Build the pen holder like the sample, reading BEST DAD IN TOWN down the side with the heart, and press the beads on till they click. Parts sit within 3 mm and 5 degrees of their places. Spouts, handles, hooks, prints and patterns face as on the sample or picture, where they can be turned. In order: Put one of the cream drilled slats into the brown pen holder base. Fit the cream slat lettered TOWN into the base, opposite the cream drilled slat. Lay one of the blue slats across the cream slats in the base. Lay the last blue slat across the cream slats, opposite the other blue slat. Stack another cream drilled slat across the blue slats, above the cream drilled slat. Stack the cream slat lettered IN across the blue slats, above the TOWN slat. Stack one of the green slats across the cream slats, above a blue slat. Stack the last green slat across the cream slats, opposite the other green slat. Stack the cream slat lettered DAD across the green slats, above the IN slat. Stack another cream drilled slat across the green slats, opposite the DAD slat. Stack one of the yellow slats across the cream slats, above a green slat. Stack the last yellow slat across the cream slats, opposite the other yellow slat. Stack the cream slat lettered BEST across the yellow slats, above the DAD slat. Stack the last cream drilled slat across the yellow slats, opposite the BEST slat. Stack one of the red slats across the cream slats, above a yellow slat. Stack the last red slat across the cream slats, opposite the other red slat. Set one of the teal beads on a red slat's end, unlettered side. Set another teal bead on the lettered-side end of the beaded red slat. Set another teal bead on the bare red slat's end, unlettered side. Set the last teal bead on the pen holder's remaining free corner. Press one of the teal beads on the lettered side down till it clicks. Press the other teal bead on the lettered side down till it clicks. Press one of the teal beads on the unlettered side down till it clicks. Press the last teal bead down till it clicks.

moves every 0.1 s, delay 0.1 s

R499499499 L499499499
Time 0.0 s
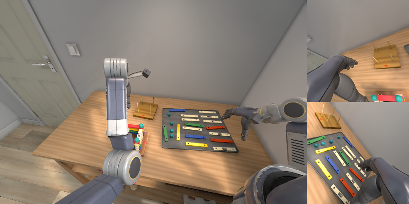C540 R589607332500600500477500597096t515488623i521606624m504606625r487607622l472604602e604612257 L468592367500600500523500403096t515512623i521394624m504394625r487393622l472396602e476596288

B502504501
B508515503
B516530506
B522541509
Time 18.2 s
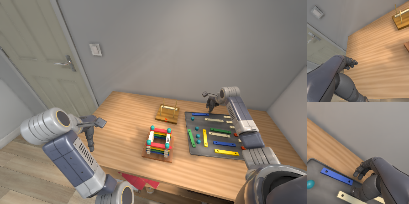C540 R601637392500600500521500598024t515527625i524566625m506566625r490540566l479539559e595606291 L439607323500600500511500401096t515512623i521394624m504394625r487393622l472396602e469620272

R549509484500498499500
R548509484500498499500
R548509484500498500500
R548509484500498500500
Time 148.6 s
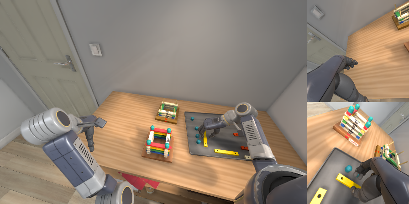C540 R577646348500600500403500526025t515527624i524567626m506566625r490540566l478539559e596617273 L439607323500600500511500401096t515512623i521394624m504394625r487393622l472396602e469620272

hold
R500504499
R500509499
R500511498
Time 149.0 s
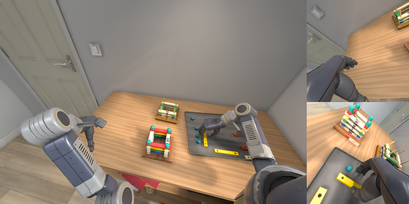C540 R577648348500600500403500526025t515527624i524567626m506566625r490540566l478539559e595617273 L439607323500600500511500401096t515512623i521394624m504394625r487393622l472396602e469620272

R499511499
R499510499
R499508499
R499505499
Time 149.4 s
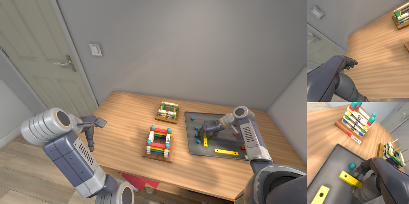C540 R577653348500600500403500526025t515527624i524567626m506566625r490540566l478539559e594619272 L439607323500600500511500401096t515512623i521394624m504394625r487393622l472396602e469620272

hold
Rt500503500i500495499m500496500
Rt500504500i500494500m500495500
Rm500495500
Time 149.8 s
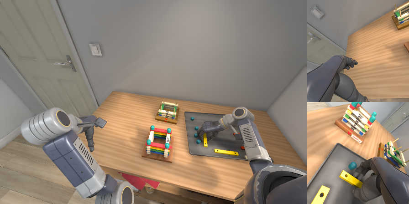C540 R577653348500600500403500526020t515528624i524563625m506563625r490540566l478539559e594619272 L439607323500600500511500401096t515512623i521394624m504394625r487393622l472396602e469620272

Rt500504500i500495500m500495500
Rt500504500
Rt500504499m500499499
Rt501512497i499495498m500496498r500500497l501500498
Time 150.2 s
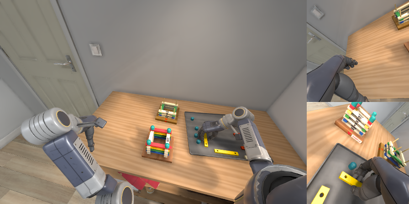C540 R577653348500600500403500526016t515530625i524560626m506560626r490540566l478539559e594619272 L439607323500600500511500401096t515512623i521394624m504394625r487393622l472396602e469620272

Rt502519494i498491497m499492496
Rt502519493i498491496r500500497l501500497
Rt502520493i498489496m499490496r500500497
Rt502519494r500500497l501500498
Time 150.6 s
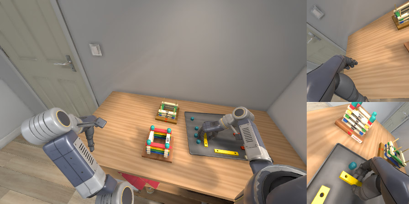C540 R577653348500600500403500526013t515532624i523560625m506560625r490540562l479539556e594619272 L439607323500600500511500401096t515512623i521394624m504394625r487393622l472396602e469620272

R500500499r500500497l500500498
Rr500500497l500500498
R500499499
R500492499r500501497l500501498
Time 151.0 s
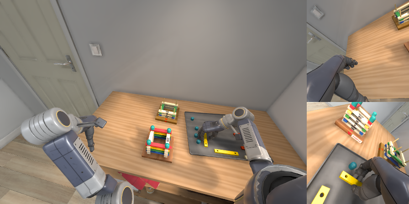C540 R577653348500600500403500526013t515532624i523559625m506560625r490540559l479540554e594619272 L439607323500600500511500401096t515512623i521394624m504394625r487393622l472396602e469620272

R499482500
R493469506
R486461514r500501499l500501499e508483520
R478465524500501499500e506480528
